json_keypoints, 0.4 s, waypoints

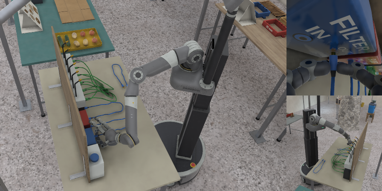R 579 449 859, 88 -22 -43, 29 -48 83, 8, tips 0 -18 157, 30 109 168, 0 13 159, -30 109 169. Base. Camera 231 1498 2454, 5 -68 -73, -98 -17 9
{"arm": {"points": [474.4, 475.0, 910.8, 575.5, 455.3, 847.7, 583.4, 442.1, 870.6], "thumb": [0.0, -18.1, 157.0], "index": [30.3, 109.3, 168.3], "middle": [0.0, 12.8, 159.1], "ring": [-30.3, 108.7, 168.9]}, "base": [0.0, 0.0, 0.000]}

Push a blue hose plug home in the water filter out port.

{"arm": {"points": [479.0, 478.5, 911.3, 581.3, 457.1, 851.4, 587.0, 447.6, 868.0], "thumb": [0.0, 0.1, 145.8], "index": [30.3, 96.9, 175.6], "middle": [0.0, -15.2, 140.1], "ring": [-30.3, 97.3, 175.7]}}
